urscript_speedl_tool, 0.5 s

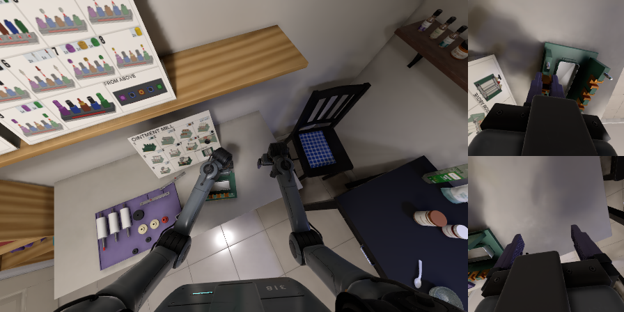R 189 823 264, 0 100 0, 100 0 6, 94. L -49 822 232, 0 100 0, 11 0 -99, 18. Base. Camera 939, 0 93 36, 100 0 0

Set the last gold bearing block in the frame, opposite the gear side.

speedl(in_tool([0.000, 0.000, 0.000, 0.00, 0.00, 0.00]), a=5) # right
rq_move(0) # right
speedl(in_tool([0.000, 0.000, 0.010, 0.00, 0.00, 0.00]), a=5) # left
rq_move(255) # left
set_base([0.000, 0.000, 0.000])
